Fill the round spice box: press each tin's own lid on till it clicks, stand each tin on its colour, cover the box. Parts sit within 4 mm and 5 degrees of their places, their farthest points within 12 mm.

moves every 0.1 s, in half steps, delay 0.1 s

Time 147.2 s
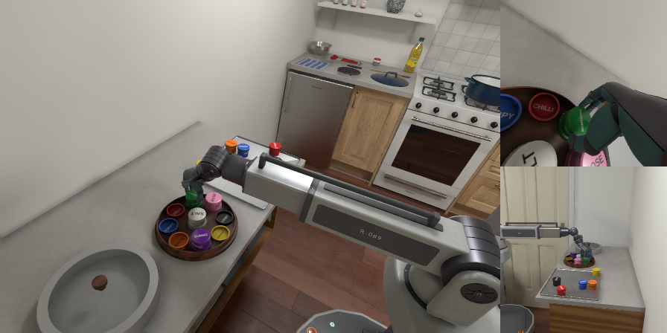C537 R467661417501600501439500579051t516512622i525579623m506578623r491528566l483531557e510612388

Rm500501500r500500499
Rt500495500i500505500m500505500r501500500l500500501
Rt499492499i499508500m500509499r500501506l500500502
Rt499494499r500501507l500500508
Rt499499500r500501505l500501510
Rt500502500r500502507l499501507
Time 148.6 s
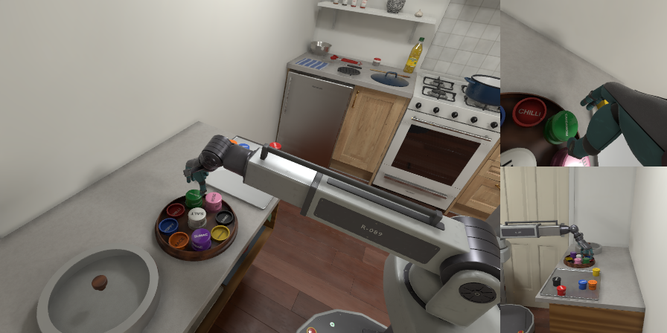C537 R470655426500600500442500582064t515508622i524587623m506587622r492532578l482533570e512607397

R531500613500516500500
R531500613500516500500
R531500613502516499500
R531500613502516499500
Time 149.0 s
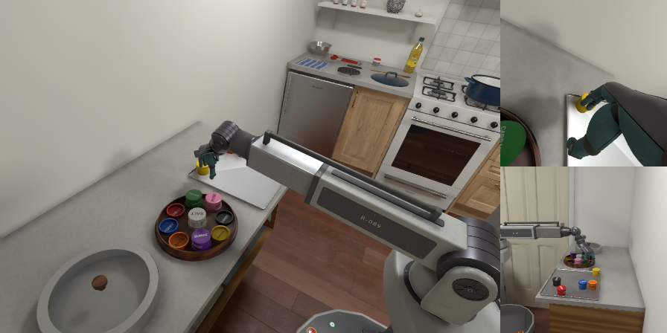C537 R477655450500600500452500588064t515508622i524587623m506587622r492532578l482533570e514607416

R531502613502516499500
R531502612502516499500
R532500611503516501500
R533500613501516502500
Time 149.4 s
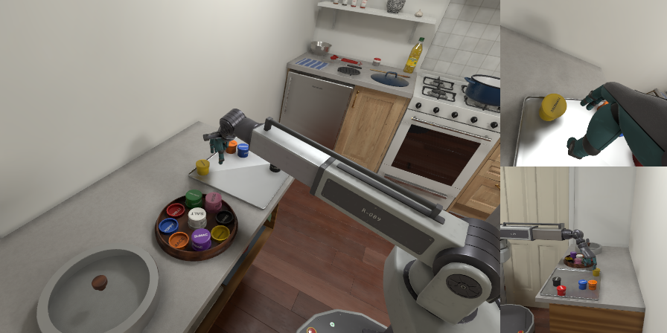C537 R483655474501600500462500593064t515508622i524587623m506587622r492532578l482533570e517607436

R533502613500516500500
R529504608502516499500
R527506600502514499500
R522508580502512499500
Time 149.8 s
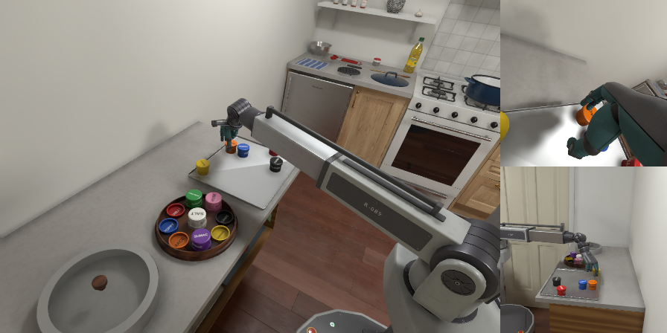C537 R490655497500600500473500596064t515508622i524587623m506587622r492532578l482533570e519607456

R514510553502508499500
R507510528
R502506510
R500504500
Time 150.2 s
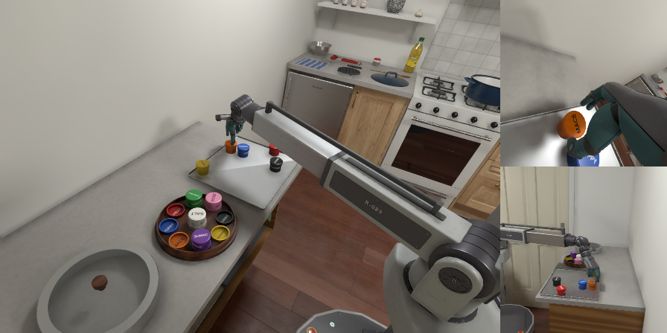C537 R493658507501600500478500597064t515508622i524587623m506587622r492532578l482533570e520609462

hold
hold
hold
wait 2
R496498497
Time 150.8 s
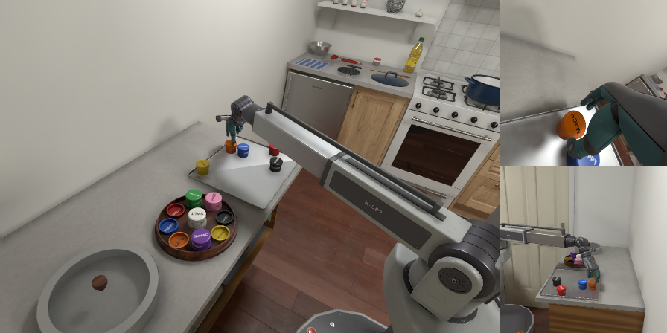C537 R493658507501600501478500597064t515508622i524587623m506587622r492532578l482533570e520609462

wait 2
R499500498
hold
R499502498
R500514500
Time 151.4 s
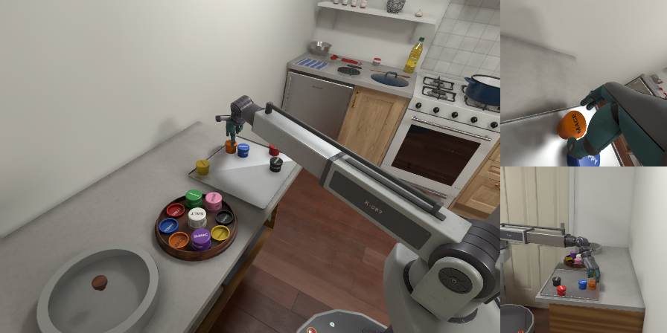C537 R493658507501600501478500597064t515508622i524587623m506587622r492532578l482533570e520609462

R500526500
R500526500
R500520500
R500512500
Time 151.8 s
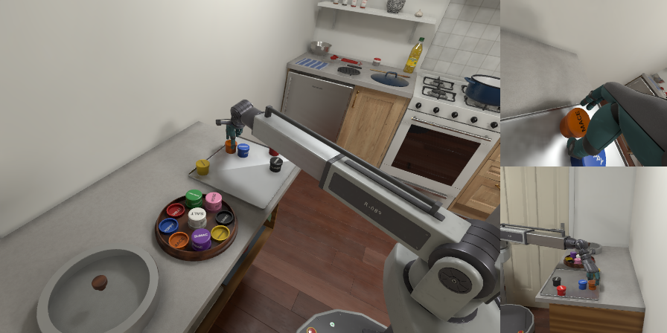C537 R493663507501600501477500597064t515508622i524587623m506587622r492532578l482533570e520614462

hold
R497500499
R497498499
Rt500501500i500497500m500498500
Rt500504500i500494500m500495500
hold
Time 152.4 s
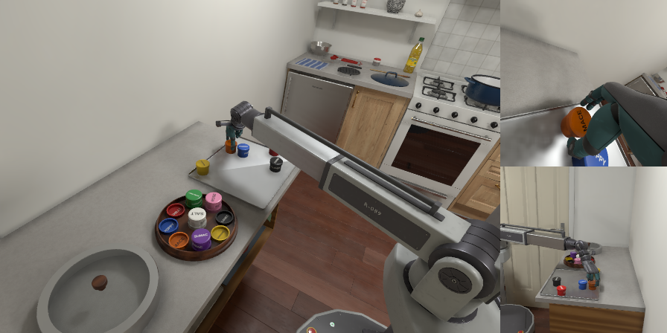C537 R493663507501600501477500597061t515509622i524584623m506586622r492532578l482533570e520614462

Rt500504500i500494500m500495500
Rt500503500i500494500m500495500
Ri500495500
Rt500503500i500499500m500496500
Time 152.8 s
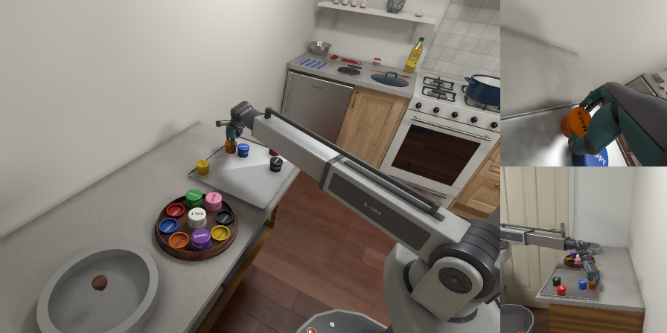C537 R493663507501600501477500597051t515512622i524578623m506579623r492532578l482533570e520614462

Rt500498500i500501500m500496500
Rm500496500
Rt500509499i500495500r500499499
Rt501521497i499490500m500494499r500499496l501499497
Rt502529494i499487499m500490498
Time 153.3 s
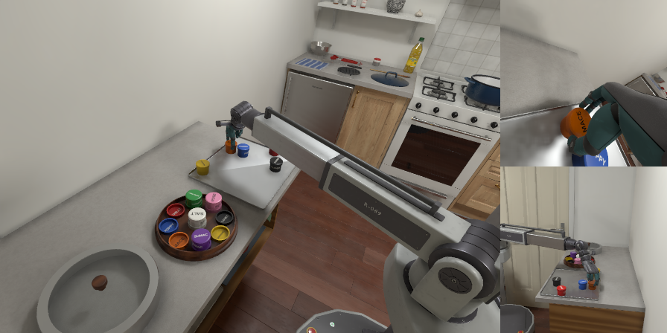C537 R493663507501600501477500597049t515513622i524577623m506577623r492531578l482533570e520614462

Rt502526494m500489497r500499496l502499496
Rt502526493i499485497m500486496r500499496l502500496
R500496500t501526494r500499496l502500496
R499478498r500499496l501499496
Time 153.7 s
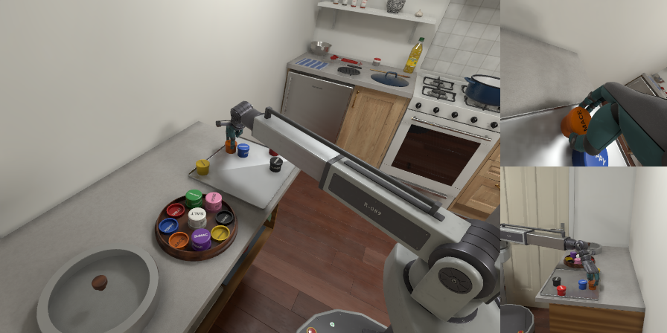C537 R493663507501600501477500597047t515515622i524576623m506577623r492530573l483531565e520614462

R497456495i498486498r500499496l501499496
R495428485
R491410471500498500500t503527493r500499496l500500497
R487406449500496500500
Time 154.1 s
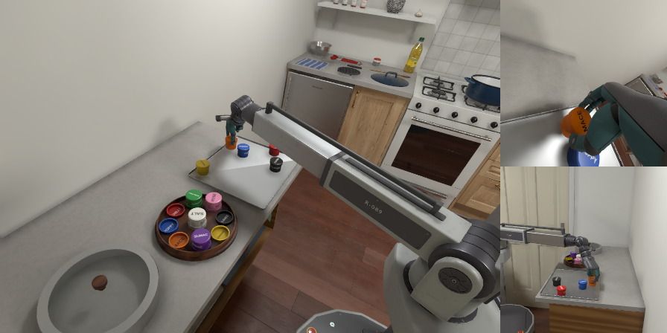C537 R493652505501600501477499597047t515515622i524576623m506577623r492529569l484530560e519602459

R482418429500492500500r500499496l500500498
R478438411500490500500
R474456397500490500500
R473474391499490498500r500500497l500501499
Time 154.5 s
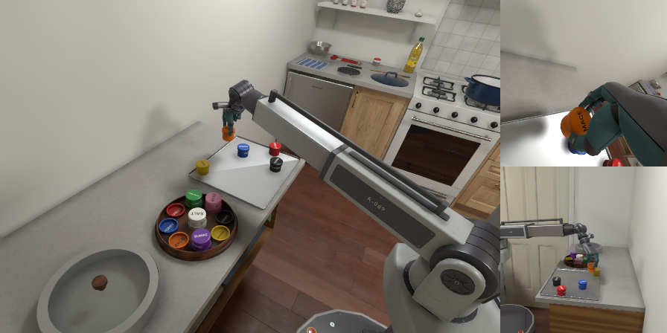C537 R489637489500600501472499596047t515515622i524576623m506577623r492528566l483530557e518591444

R472486389497490499500
R472494389498490501500
R472498389498490501500
R471500388500488500500
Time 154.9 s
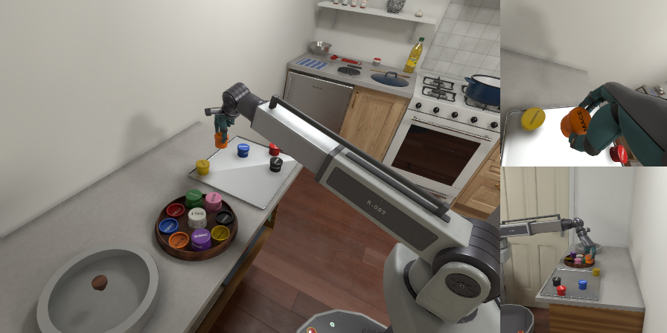C537 R484634466500600501465499594047t515515622i524576623m506577623r492528564l483531556e516589424

R471500388500488500500
R474500388497490499500
R474500388497490499500
R472500389500488500500
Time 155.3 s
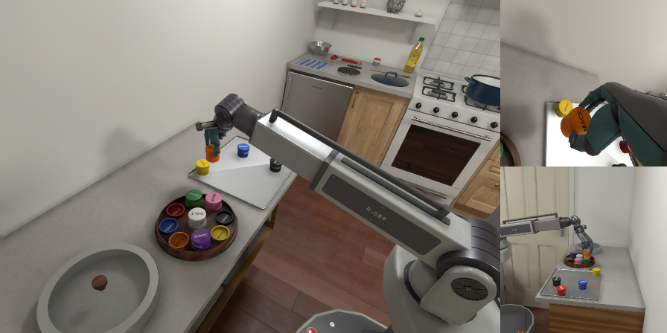C537 R478634443500600501458500591047t515515622i524576623m506577623r492528564l483531556e514590404

R472500389500488500500
R472500389497490499500
R472500389497490499500
R472502389498488501500
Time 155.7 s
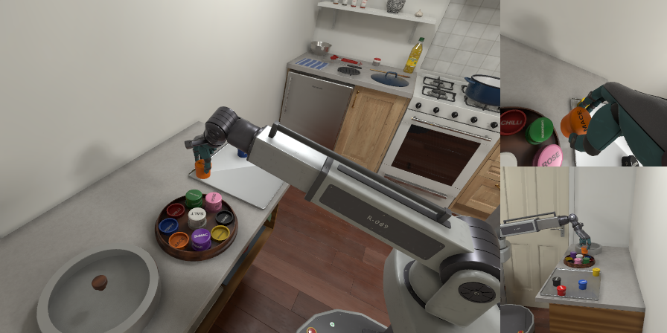C537 R473634419501600501451499587047t515515622i524576623m506577623r492528564l483531556e512590385

R472504389498488501500
R473508391498490501500
R474516393500490500500
R474532397499490498500
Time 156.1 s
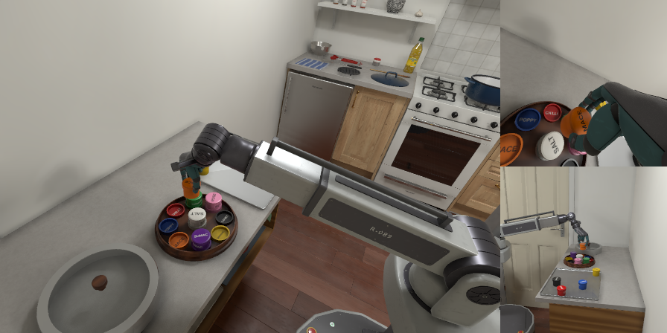C537 R467635396500600501445499583047t515515622i524576623m506577623r492528564l483531556e509592367

R475548406497490499500
R481566427498492501500
R489572452498494501500
R493560477
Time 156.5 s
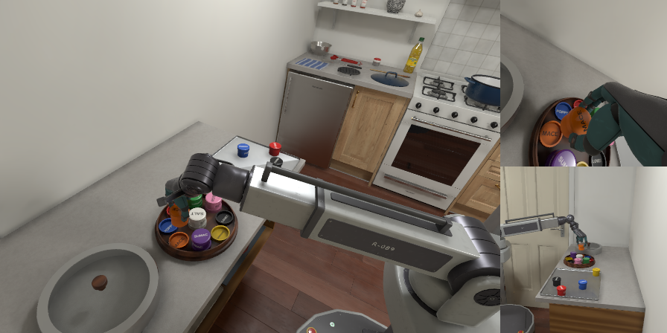C537 R463647378500600501440499580047t516515622i524576623m506577623r492528564l483531556e508602354

R497540493
R500520500
R499508503
R499502503
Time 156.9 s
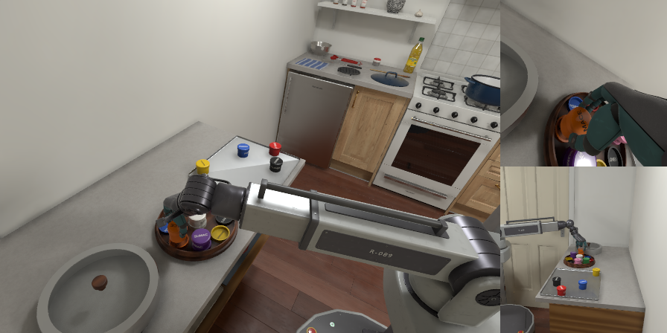C537 R463654376500600500439500579047t515515622i524576623m506577623r492528564l483531556e507607353

hold
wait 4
R500500504
hold
hold
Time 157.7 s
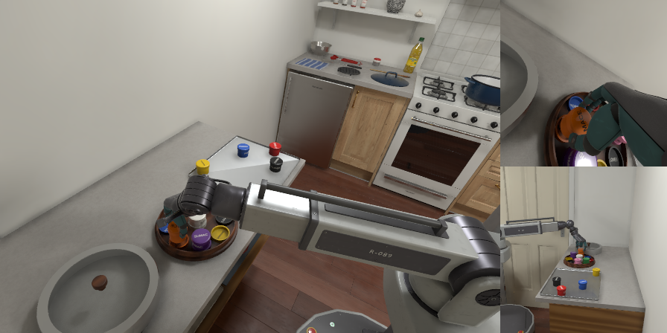C537 R463654377500600500439500579047t515515622i524576623m506577623r492528564l483531556e508607354

hold
R501508502
R501516502
R501522502
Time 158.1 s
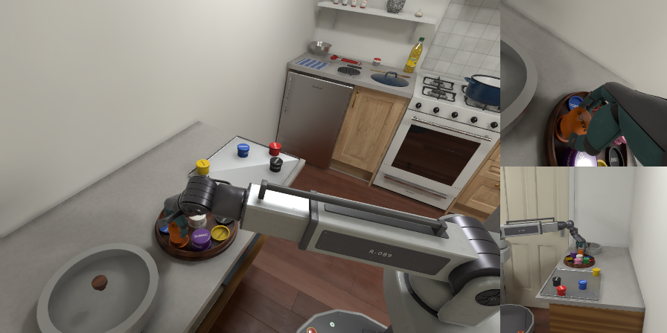C537 R463656377500600500439500579047t515515622i524576623m506577623r492528564l483531556e508608354

R500524500
R498524501
R498520501
R499512503
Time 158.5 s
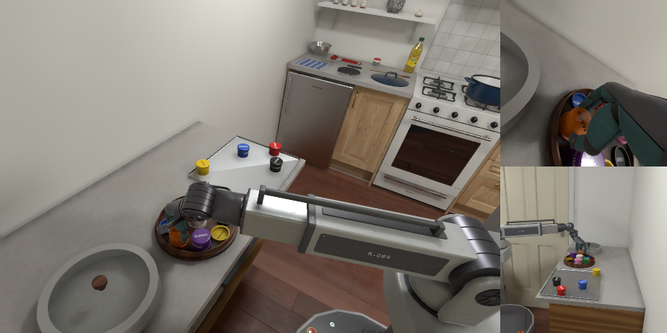C537 R463661377500600500439500579047t515515622i524576623m506577623r492528564l483531556e508612354

hold
hold
R501504502t500514498i499493500m500493499
Rt499500500i500499500m500501500r500500499
Rt500499500i500501500r500500499
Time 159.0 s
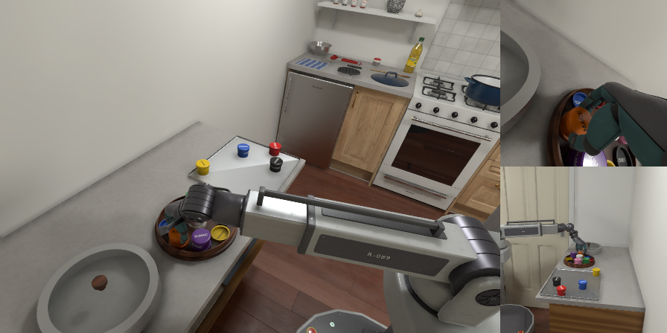C537 R463661377500600500439500579048t516515622i524577623m506577623r492528564l483531556e508612354

Rr499500500
Rt500499500i500501500m500501500r500500501
Ri500501500m500501500l500500501
Rt499495500i500505500m500505500r500500501l500500502
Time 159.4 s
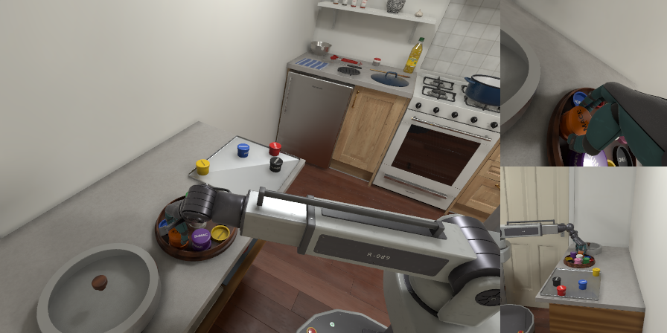C537 R463661377500600500439500579052t516512622i525579623m506579623r492528565l483531556e508612354

Rt499493499i499509500m500508500r500500504l500499505
Rt499494499i499507500r499502508l500499507
Rt499499500l500500506
Rr499501505l500500506
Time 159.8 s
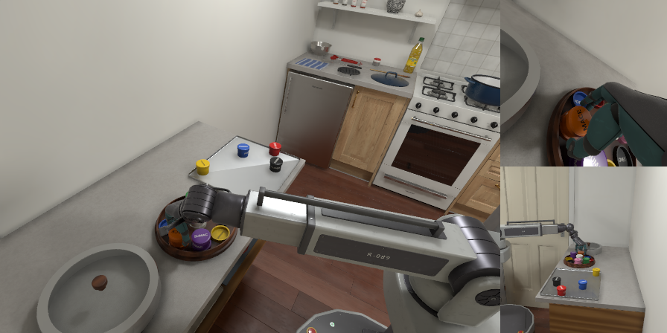C537 R463661377500600500439500579066t515506622i524587623m506587623r492529572l483530563e508612354

Rr500501503l500500505
R499490503r500501503l500500504
R503472507r500501503
R514460524r500501503l500501502
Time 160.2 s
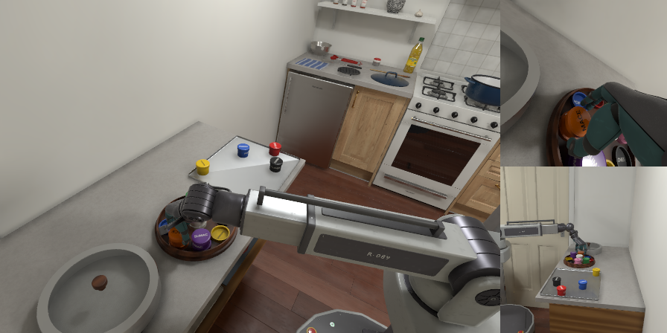C537 R463659377500600500439500579064t515508622i524587623m506587623r492530576l482530567e508610354

R529456553l500501502
R545464576l500502503
R554474592
R557486597
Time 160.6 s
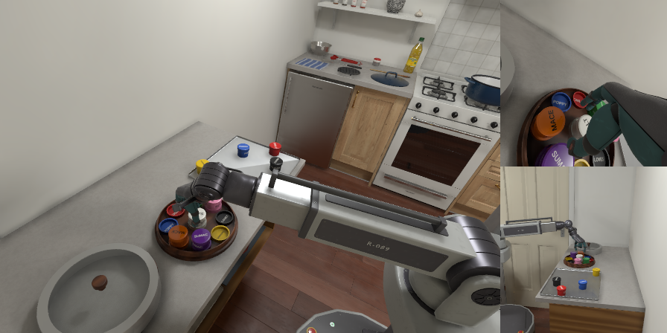C537 R472651391500600500439500579064t515508622i524587623m506587623r492531578l482532570e516604366

R558494599
R559496601
R560498600
R558500599
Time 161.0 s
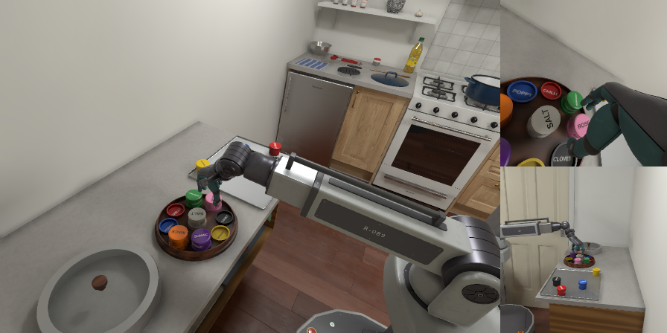C537 R484650412500600500439500579064t515508622i524587623m506587623r492531578l482532570e527603383

R558500599
R558500599
R560500598
R560502598
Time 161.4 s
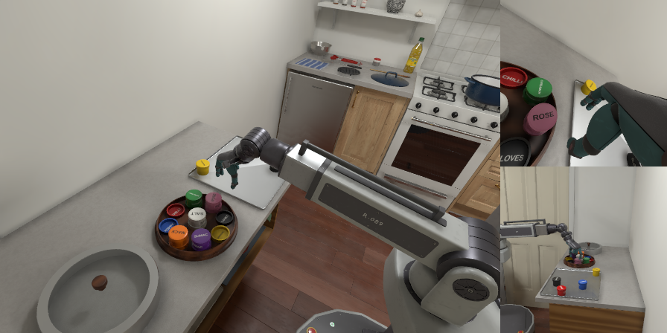C537 R497650432500600500439500579064t515508622i524587623m506587623r492531578l482532570e537603399

R558500599
R558500599
R558500599
R560500598
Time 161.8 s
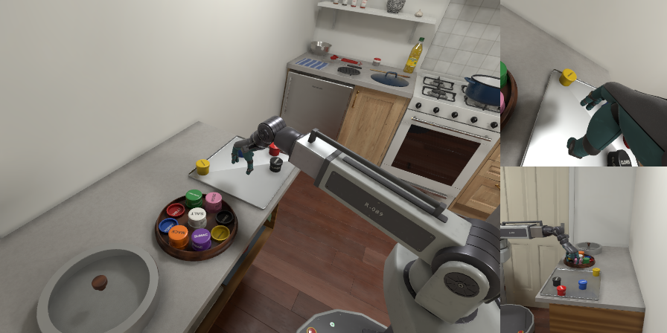C537 R509650453500600500439500579064t515508622i524587623m506587623r492531578l482532570e547603417

R558500599
R558500599
R558500599
R559500596
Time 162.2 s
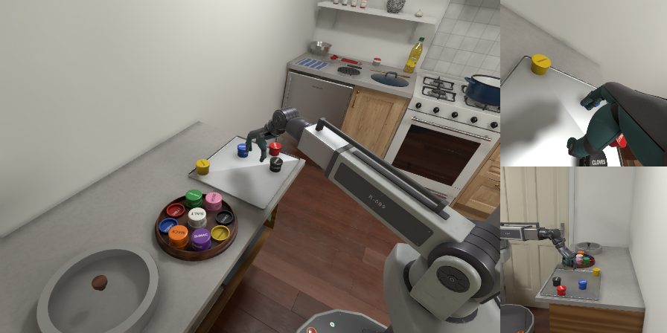C537 R521650474500600500439500579064t515508622i524587623m506587623r492531578l482532570e557603435

R560502598
R558504599
R557508597
R554514592
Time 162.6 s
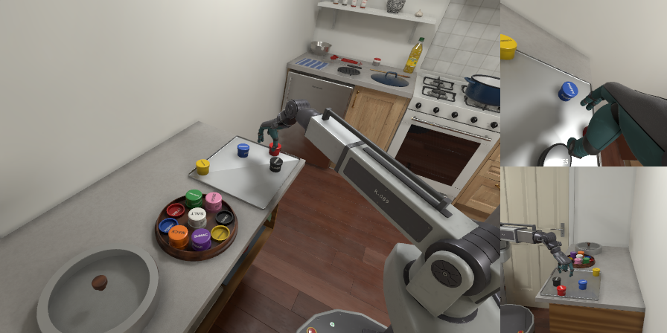C537 R534651495500600500439500579064t515508622i524587623m506587623r492531578l482532570e566604453

R551522584
R537526564
R522526538
R509520515
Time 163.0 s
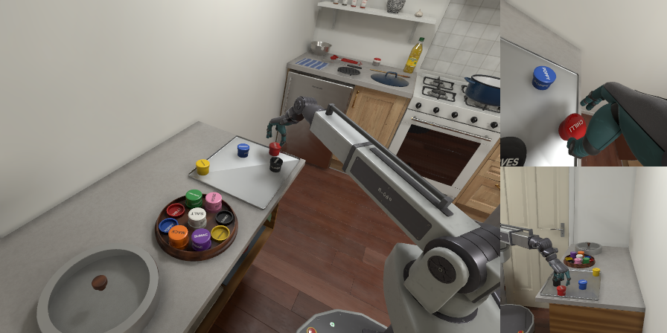C537 R542656508500600500439501579064t515508622i524587623m506587623r492531578l482532570e573608466

R501512502
hold
R495502498
R497500499
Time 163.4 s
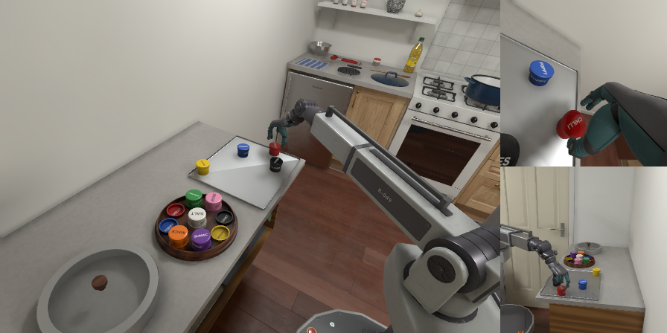C537 R543658509500600500439500579064t515508622i524587623m506587623r492531578l482532570e573609466

hold
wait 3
R495500498
hold
R496500497
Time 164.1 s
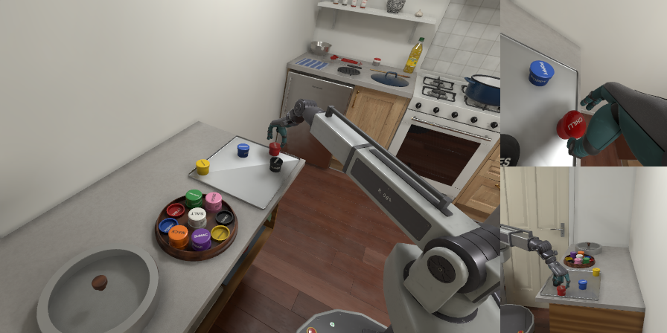C537 R542658509500600500439500579064t515508622i524587623m506587623r492531578l482532570e573609466

hold
hold
R498512501
R500526500
R500528500
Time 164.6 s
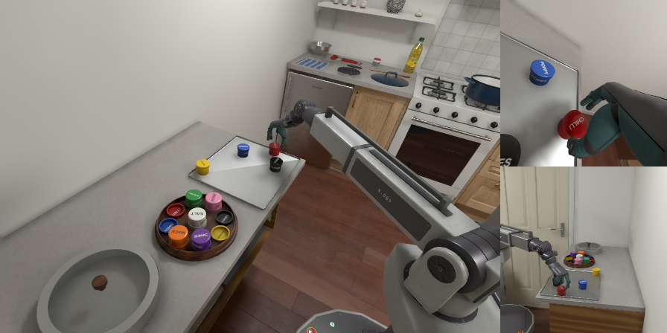C537 R543660509500600500439500579064t515508622i524587623m506587623r492531578l482532570e573611466

R497520499
R497510499
hold
hold
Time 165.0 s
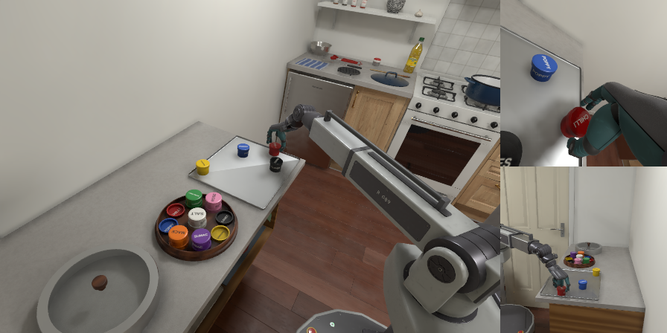C537 R543663509500600500439500579064t515508622i524587623m506587623r492531578l482532570e573614466

R497500499
Rt500502500i500499500m500498500
Rt500505500i500496500m500495500
Rt500505500i500496500
Ri500496500m500495500
Rt500502500i500496500m500495500
Rt500502500i500496500m500495500
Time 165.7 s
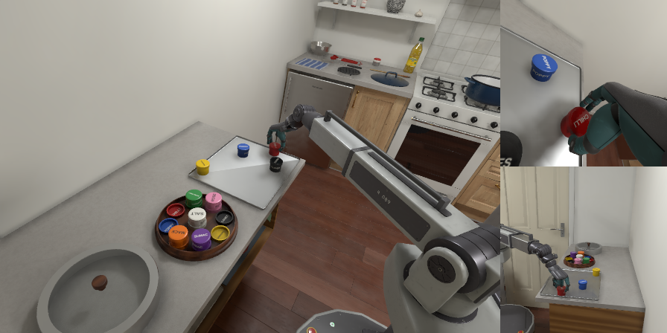C537 R543663509500600500439500579055t515512622i524582623m506582623r492531578l482532570e573614466

Rt500502500i500496500m500495500
Ri500496500m500498500
Rt500499500i500496500m500501500
Rt500505499i500499500m500497499
Rt501515497i499495499m500492498r500499497l501499498
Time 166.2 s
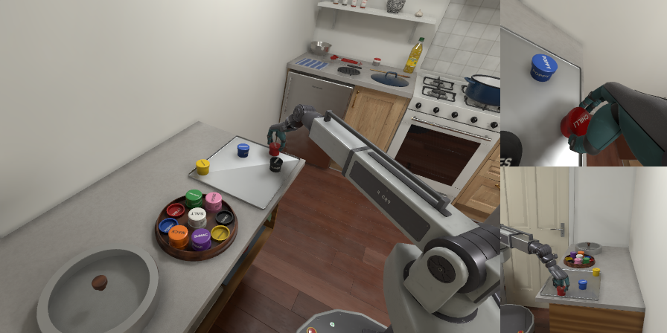C537 R543663509500600500439500579051t515512622i524578623m506579623r492531578l482532570e573614466

Rt502524495i499491499m500488497r500499496l501499496
Rt502525494i499488499m500487497l502499496
Ri499487499m500486497r500499496l502499496
R497496499r500499496l501499496
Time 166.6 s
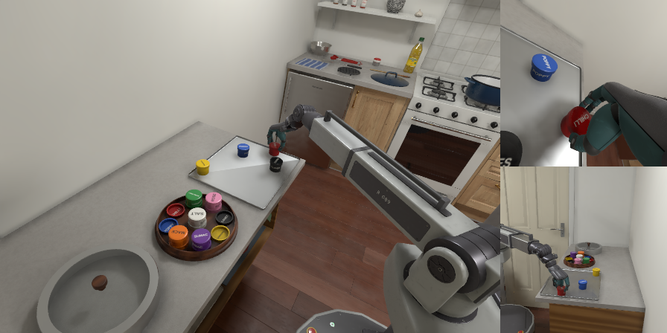C537 R543663509500600500439500579047t515516622i524578623m506578623r492530575l483531566e573614466

R497480499r500499496l501499496
R496456495t502524494r500499496l501499496
R486430484r500499496l501500496
R473414471
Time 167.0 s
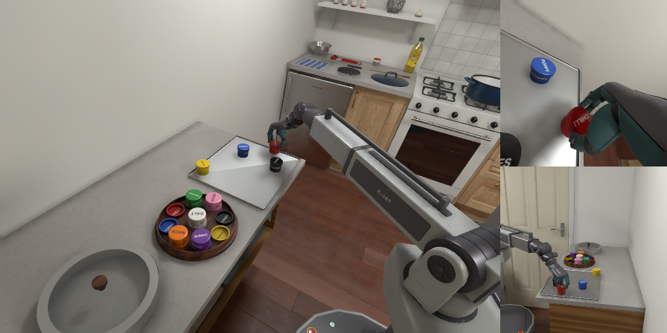C537 R542657508500600500439500579047t515515622i524578623m506577623r492529571l484530561e572607465

R457416452t501524494m500486496r500499496
R443430436r500499496l500500498
R434450425
R427468420
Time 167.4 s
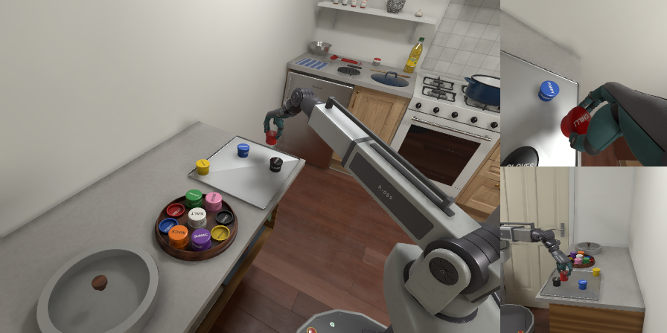C537 R533641498500600500439500579047t515515622i524578623m506577623r492528567l484530558e564595454

R425484416r500500497l500501499
R422492415
R422496415
R424498414
